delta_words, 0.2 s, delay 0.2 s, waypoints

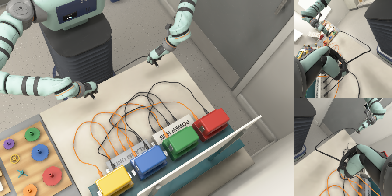R -148 1153 531, 0 100 0, 85 0 52, 0, tips 14 33 90, 16 44 92, 5 38 53. L 123 1152 701, -1 100 0, 85 1 52, 0, tips 14 -32 90, 16 -44 92, 5 -38 53. Base. Camera 1290, 7 91 41, 100 -8 0

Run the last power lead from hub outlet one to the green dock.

R left 2 open 1t504521485i505480483m500500500 L left 2 open 1t503480486i504520483m500501501 B503503500
